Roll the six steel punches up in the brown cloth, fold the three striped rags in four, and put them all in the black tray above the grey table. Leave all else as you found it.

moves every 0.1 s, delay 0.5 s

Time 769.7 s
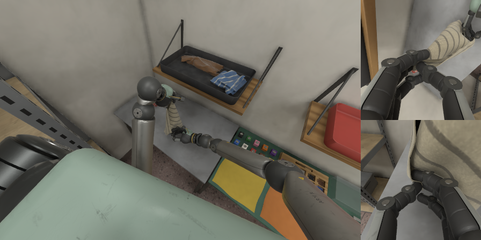C555 R487685352421541546546490588000t500493645i523494644m500510649r477499644e584610269 L485618362519580558479560423000t500501644i523504644m500487650r477502644e461637268 E523554

R510488488502505495500 L500504499495486490500
R510488487502505495500 L500504499495486490500
R510487487502505495500 L500504499495485490500
R510487487501505495500 L499503499495485491500
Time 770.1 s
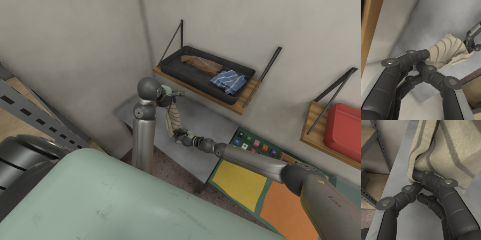C555 R492681347429546553552484584000t500493645i523494644m500510649r477499644e594607267 L485620362521581555506555417000t500501644i523504644m500487650r477502644e463637267 E523554

R510488487501505495500e512494495 L499504499494486491500
R511488487502505494500 L499504498494486490500
R511487487502504494500 L499504498495486490500
R510486488501504495500 L499504498495485490500
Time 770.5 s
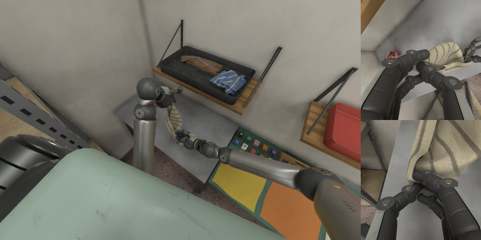C555 R497675342437550560557478579000t500493645i523494644m500510649r477499644e601605263 L485623362523582553532545416000t500501644i523504644m500487650r477502644e462637267 E523554

R510487488501505495500 L499504498494485490500
R510487488502505495500 L499504498494486491500
R511487487502505495500e508495495 L499503498495486491500
R511487488501505495500 L499503498495485491500
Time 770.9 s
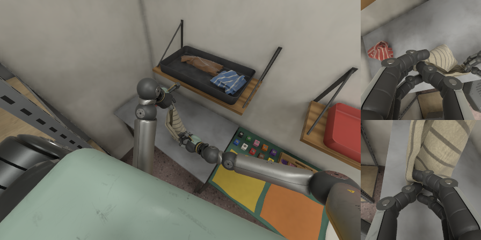C555 R502670336446553565561471574000t500493645i523494644m500510649r477499644e606603260 L485625362524583551555531423000t500501644i523504644m500487650r477502644e462637266 E523554

R511488489500503495500 L498504497494485491500
R510489490500502496500 L498504497494485491500e503500498
R510489491499502498500 L498504498495485491500e503500498
R510489491499501498500 L498503497495485491500e499501499
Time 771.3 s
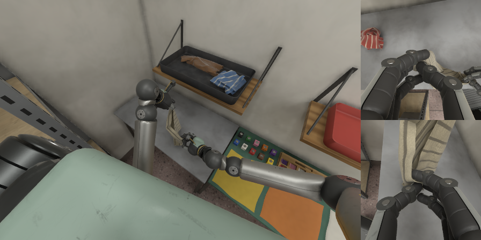C555 R507665332455556570563465569000t500494645i523494644m500510649r477499644e610601257 L484627362525584549575515435000t500501644i523504644m500487651r477502644e461637265 E523554

R510488491499501498500 L498503497494485491500
R510489491498501498500 L498503497494485491500
R510489492498501498500 L498503497495485492500
R511488492499501498500 L498503497495485492500
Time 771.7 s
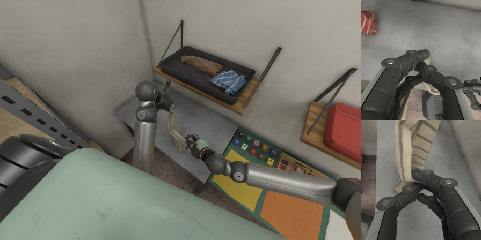C555 R512660327462558572564460566000t500494645i523494644m500510649r477499644e614599255 L484629361526584547589499454000t500501644i523504644m500487651r477502644e462637264 E523554

R511488492499502498500e509489497 L497503497494485491500
R510489492499501498500 L497503496494485491500
R510489492499501498500 L498503496495485492500
R510488492498501498500 L497503497495485492500
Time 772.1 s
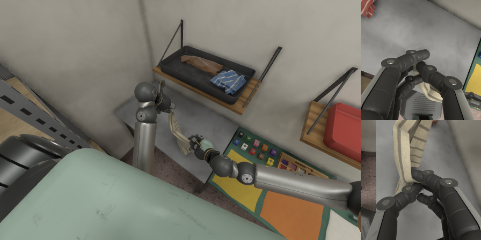C555 R517655324465561571564460566000t500494645i523494644m500510649r477499644e618595252 L483631360527585546596483476000t500501644i523504644m500487651r477502644e460637263 E523554

R509489493498500499500 L497502496494485491500
R509490495499499501500 L497503496494485491500
R509489495499498502500 L497503496494485492500
R509489495499498502500 L496503496494485492500
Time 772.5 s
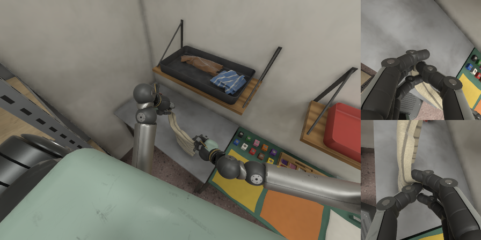C555 R522650321468563571564459565000t500494645i523494644m500510649r477499644e622591250 L482632359528585545595469500000t500501644i523504644m500487651r477502644e459638262 E523554

R508489495499499502500 L496502496494485491500
R508489495499499503500e509485493 L496502496494485491500
R509489495499498502500 L496503496494485492500
R509489496499498502500 L496503496494485492500
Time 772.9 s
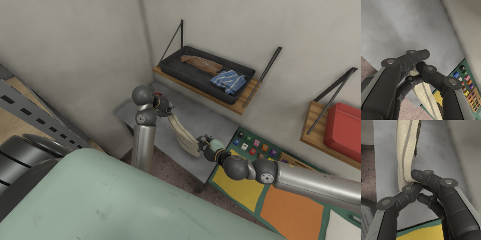C555 R526645318468565569564461566000t500494645i523494644m500510649r477499644e627586247 L481634358529585544587458525000t500501644i523504644m500487651r477502644e459638260 E523554

R508489496499498502500 L496503496495485492500
R507490496499498502500 L497502496495486492500
R504493497 L498501497497492495500
hold
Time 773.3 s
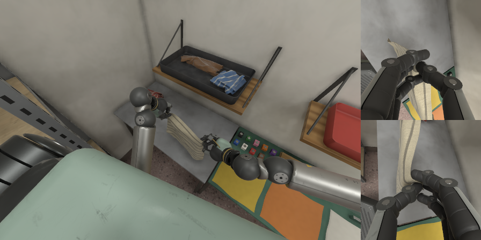C555 R530641316464564568564464568000t500494645i523494644m500510649r477499644e631580243 L480635356530585542573450548000t500501644i523504644m500487651r477502644e459638259 E523554

hold
hold
L499500499500500500500
hold
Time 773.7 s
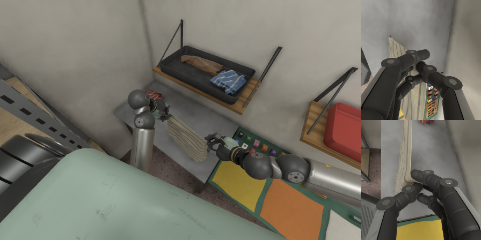C555 R533636315460564565563467570000t500494645i523494644m500510649r477499644e634576239 L479636355531585542554447565000t500501643i523504644m500487651r477502644e460638257 E523554

hold
R499500499
hold
hold
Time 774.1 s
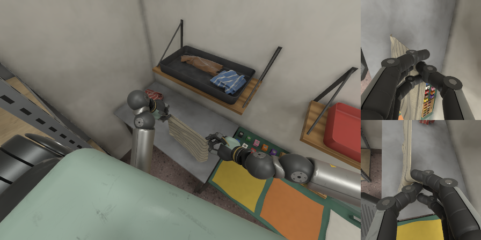C555 R533636315460564565563467570000t500494645i523494644m500510649r477499644e634576239 L479637355532585542554447566000t500501643i523504644m500487651r477502644e460638257 E523554

hold
hold
hold
hold
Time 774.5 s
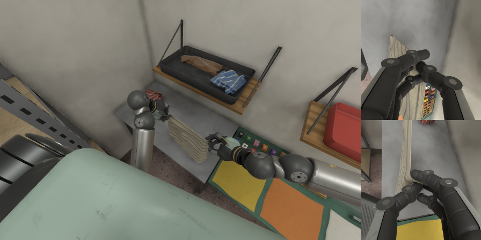C555 R533636315460564565563467570000t500494645i523494644m500510649r477499644e634576239 L479637355532585542554447566000t500501643i523504644m500487651r477502644e459638257 E523554

hold
hold
hold
hold
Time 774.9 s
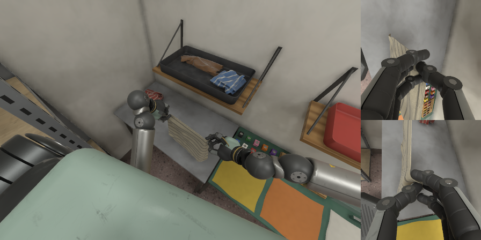C555 R533636315460564565563467570000t500494645i523494644m500510649r477499644e634576239 L479637355532585542554447566000t500501643i523504644m500487651r477502644e459638257 E523554

hold
hold
hold
hold
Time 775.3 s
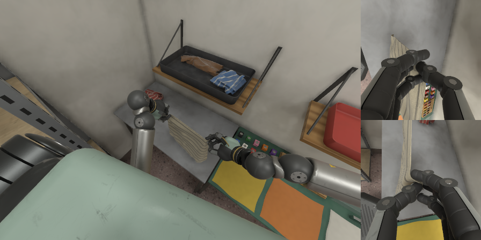C555 R533636315460564565563467570000t500494645i523494644m500510649r477499644e634576239 L479637355531585542554447566000t500501643i523504644m500487651r477502644e459638257 E523554

hold
hold
hold
hold
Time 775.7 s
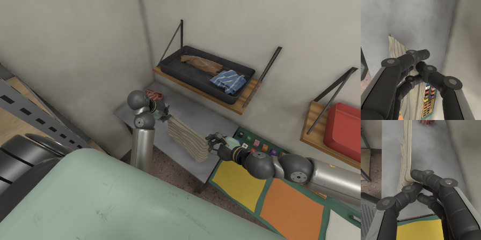C555 R533636315460564565563467570000t500494645i523494644m500510649r477499644e634576239 L479637355531585542554447566000t500501643i523504644m500487651r477502644e459638257 E523554

hold
hold
hold
hold
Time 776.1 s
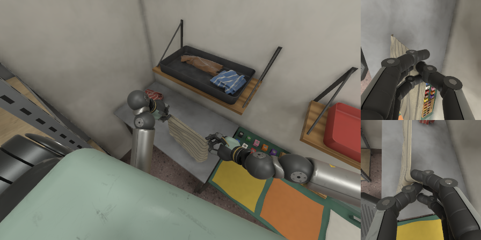C555 R533636315460564565563467570000t500494645i523494644m500510649r477499644e634576239 L479637355531585542554447566000t500501643i523504644m500487651r477502644e459638257 E523554

hold
hold
hold
hold
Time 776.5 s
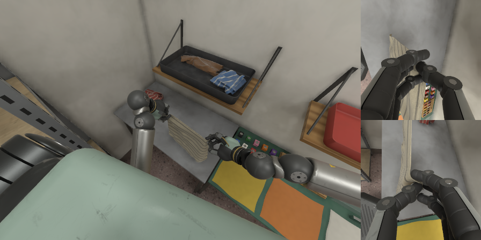C555 R533636315460564565563467570000t500494645i523494644m500510649r477499644e634576239 L479637355531585542554447566000t500501643i523504644m500487651r477502644e459638257 E523554

hold
hold
R487499499498500504500 L486499499500499502500
R475498499497499508500 L473499498500499505500
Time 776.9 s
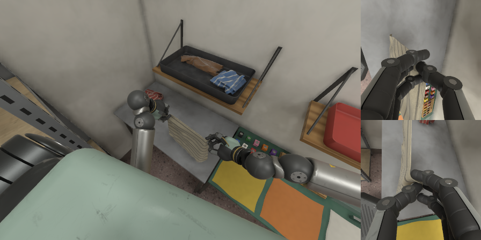C555 R533636315460564565563467570000t500494645i523494644m500510649r477499644e634576239 L479637355531585542554447566000t500501643i523504644m500487651r477502644e459638257 E523554

R469498500497498509500 L468499498501499506500e488501500
R469499500496498509500 L467498499501498506500
R471499498496499508500 L468498498501498506500
R472499497497499507500e489509516 L470500497501499505500
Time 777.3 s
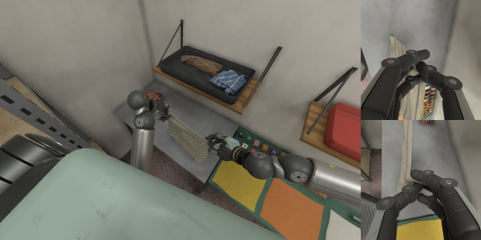C555 R533636315460564565563468571000t500494645i523494644m500510649r477499644e633576240 L478637355531585542554448566000t500501643i523504644m500487651r477502644e458638257 E523554

R473500495498500505500e488509516 L472500495501499504500
R474501493e486511516 L475501494500499503500
R474501492500501501500e485513515 L476501493500499502500
R474501491500501501500e484514515 L475502492
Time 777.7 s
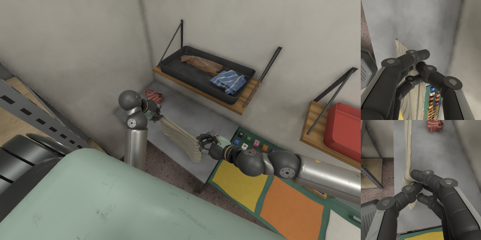C555 R520636315450562560565481573000t500494645i523494644m500510649r477499644e629581247 L464636354522587544557452567000t500501643i523504644m500487651r477502644e453639257 E523554

R475501491499501501500 L475502493501499502500
R475502491 L476501493
R475501491500501501500 L476501492500499502500
R474501491 L476502492500499502500
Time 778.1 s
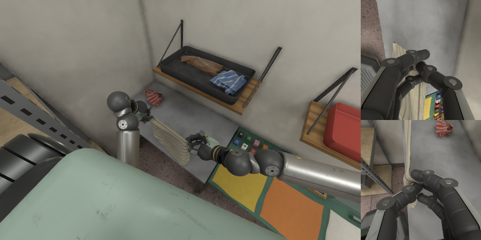C555 R508637313447561559566487574000t500494645i523494644m500510649r477499644e622586255 L452637352517588544558455567000t500501643i523504644m500487651r477502644e452639255 E523554

R475501491500501501500e479512513 L475502493500499502500
R477501492499501501500 L477501493501500502500
R486500495 L486501495
R495500497 L496500498500500501500
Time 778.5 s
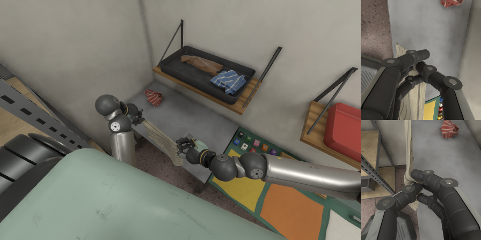C555 R497637309447561559567488573000t500494645i523494644m500510649r477499644e614592260 L442638349515588545559455568000t500501643i523504644m500487651r477502644e454639254 E523554

hold
hold
hold
hold
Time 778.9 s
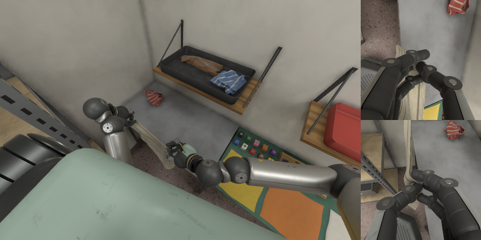C555 R487638306447561559569490572000t500494645i523495644m500510649r477499644e607597265 L432639347512588546559456567000t500501643i523504644m500487651r477502644e456638254 E523554

hold
R501499499 L500498499
hold
hold
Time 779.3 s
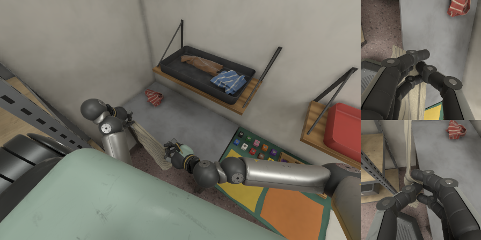C555 R487638306447561559569490572000t500494645i523495644m500510649r477499644e606597265 L432639347512588546560457568000t500501643i523504644m500487651r477502644e455638254 E523554

R500499498
hold
hold
hold
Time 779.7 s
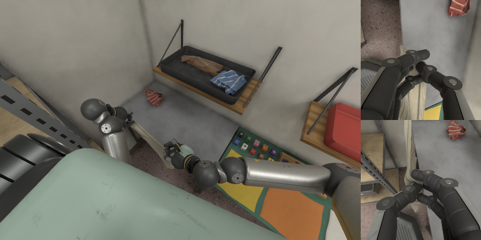C555 R487638306447561559569490572000t500494645i523495644m500510649r477499644e607597265 L432639347512588546560457568000t500501643i523504644m500487651r477502644e455639254 E523554

hold
hold
hold
hold
